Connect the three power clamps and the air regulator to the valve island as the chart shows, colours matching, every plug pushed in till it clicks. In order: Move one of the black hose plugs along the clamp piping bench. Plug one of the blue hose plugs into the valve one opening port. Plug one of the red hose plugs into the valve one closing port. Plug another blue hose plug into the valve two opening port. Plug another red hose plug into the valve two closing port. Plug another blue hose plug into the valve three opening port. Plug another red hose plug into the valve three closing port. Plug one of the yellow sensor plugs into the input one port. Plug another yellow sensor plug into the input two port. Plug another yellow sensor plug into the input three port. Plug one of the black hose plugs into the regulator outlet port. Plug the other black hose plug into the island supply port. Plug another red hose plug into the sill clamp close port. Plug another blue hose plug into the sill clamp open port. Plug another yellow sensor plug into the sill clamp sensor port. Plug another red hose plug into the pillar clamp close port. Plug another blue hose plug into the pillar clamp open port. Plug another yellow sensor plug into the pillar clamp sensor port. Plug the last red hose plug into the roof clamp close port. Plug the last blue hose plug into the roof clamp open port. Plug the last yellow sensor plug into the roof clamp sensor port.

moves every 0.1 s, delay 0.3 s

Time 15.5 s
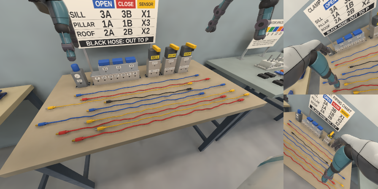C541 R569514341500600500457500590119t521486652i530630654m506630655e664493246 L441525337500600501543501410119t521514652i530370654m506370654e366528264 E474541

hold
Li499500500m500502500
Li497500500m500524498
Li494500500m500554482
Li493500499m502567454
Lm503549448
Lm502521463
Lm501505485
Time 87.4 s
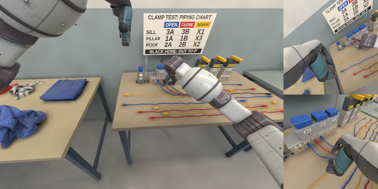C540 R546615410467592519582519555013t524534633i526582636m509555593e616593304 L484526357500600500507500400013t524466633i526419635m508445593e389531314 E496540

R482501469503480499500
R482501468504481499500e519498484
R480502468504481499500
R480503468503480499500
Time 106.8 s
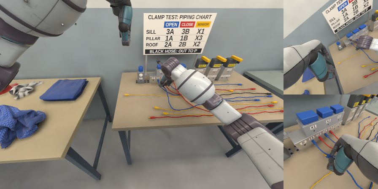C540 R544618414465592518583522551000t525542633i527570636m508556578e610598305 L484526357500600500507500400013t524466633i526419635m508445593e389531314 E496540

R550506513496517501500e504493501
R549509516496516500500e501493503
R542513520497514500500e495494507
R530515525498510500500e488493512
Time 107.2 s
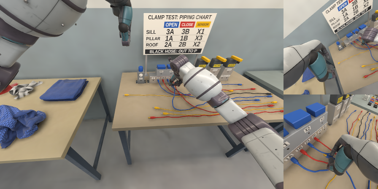C540 R565619418468592521593527527000t525542633i527570636m508556578e613597304 L484526357500600501507500400013t524466633i526419635m508445593e389532314 E496540

R516513527499506500500e484492514
R506509523
R500504516
hold
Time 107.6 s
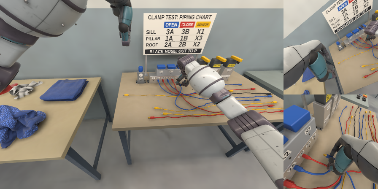C540 R582624426470593522595529507000t525542633i527570636m508556578e611594307 L484526357500600501507501400013t524466633i526419635m508445593e389531314 E496540

R499500502501500499500
Rt500505498i501495497
Rt500503499i501496498
Rm500500501
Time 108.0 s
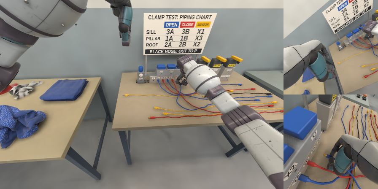C540 R584626433471593523596529504000t525542633i527570636m508556578e606591311 L484526357500600500507500400013t524466633i526419635m508445593e389532313 E496540

Rm500499502
hold
hold
R499499505500498500500
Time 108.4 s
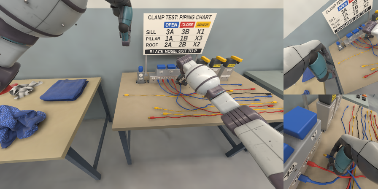C540 R584627433471593523596528504001t525542633i527570636m508556578e606592311 L484526357500600500507500400013t524466633i526419635m508445593e389532314 E496540

R498499511501496500500
R497499514
R498499513
R499498512
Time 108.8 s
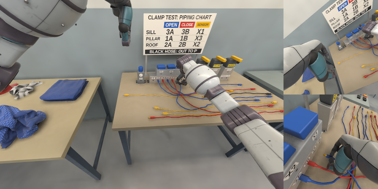C540 R583627434471593523596528506000t525542633i527570636m508555580e606591311 L484526357500600501507501400013t524466633i526419635m508445593e389532314 E496540

R500499512
R499500511
R499500510
R499500509
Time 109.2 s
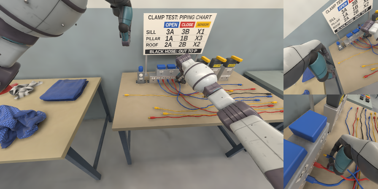C540 R583626439471593522596528508000t525542633i527570636m508555580e602589314 L484526357500600501507500400013t524466633i526419635m508445593e389532313 E496540

R499500508
R499499506
R500499504t501504498
Rt502505498i501495497m500501499
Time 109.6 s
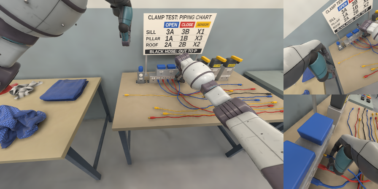C540 R582626444471593522596528508000t524542633i527570636m508555580e598587317 L484526357500600501507501400013t524466633i526419635m508445593e389532314 E496540

Rt502506498i501494497
Rt502507497
Ri501493496
Rt502509496i502491495
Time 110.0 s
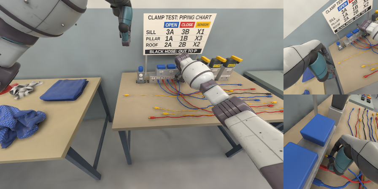C540 R582626445471593523596528508000t524542633i527570636m508556580e597586318 L484526357500600501507501400013t524466633i526419635m508445593e389532314 E496540

R500499500t502510495i502490494
R500498500t502511495i502489494m500500499
hold
R501499500t502510496i502490495
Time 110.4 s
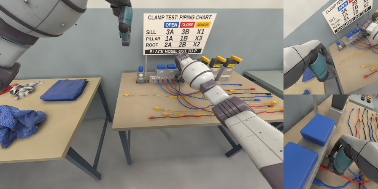C540 R582626445471593523596528508000t524542633i528570636m508556579e597586318 L484526357500600501507501400013t524466633i526419635m508445593e389532314 E496540

R502501500t502511495i502489494
R502502501
R501503501t502510496i502491495
R499502500t501506498i501494497
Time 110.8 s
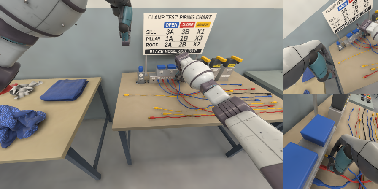C540 R583626445471593523596528508000t524542633i528569636m508556578e597586318 L484526357500600500507500400013t524466633i526419635m508445593e389532314 E496540

R498502500t501505498
hold
R498499500
R498498500
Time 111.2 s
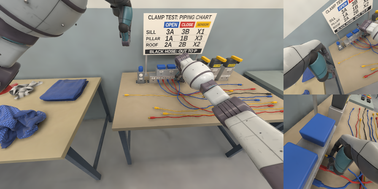C540 R583627445471593523596528508000t524542633i527569636m508556578e597586318 L484526357500600500507500400013t524466633i526419635m508445593e389532313 E496540

R498498500
R499497500t501506497
R500497501t501507497i501493496
Rt501508496i501492495
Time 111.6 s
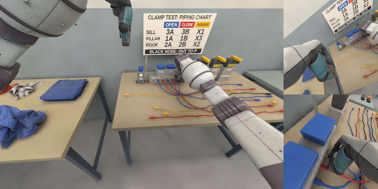C540 R582627445471593523596528508000t524542634i527569636m508556578e596586318 L484526357500600500507500400013t524466633i526419635m508445593e389532314 E496540

R500499502t502509496i502491495
R500501504t502510495i502490494
R500501504t502511495i502489494
hold
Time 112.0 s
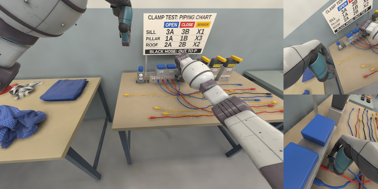C540 R582626445471593523596528508000t524542633i527570636m508556578e596586319 L484526357500600500507500400013t524466633i526419635m508445593e389532314 E496540

hold
R499500504t502513494i503487493
R499500507t503519490i504482489m500500501
R498499508i504481488
